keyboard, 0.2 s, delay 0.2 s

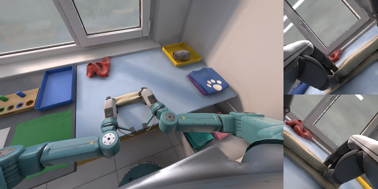R -2 467 327, -32 74 59, -29 -67 68, 2, tips 16 36 124, 22 53 126, 4 52 125. L -147 467 273, -15 75 64, 23 66 -72, 7, tips 16 -33 124, 21 -54 126, 4 -55 126. Base. Head -20 54. Camera 1204, 0 81 58, 100 0 0

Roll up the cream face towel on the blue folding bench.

R> d2 s2 k6 l3 z26 thumb 0 -1 0 middle 0 3 -1 L> d1 s3 k6 l2 z21 thumb 0 1 0 index 0 -2 0 middle 0 -1 0
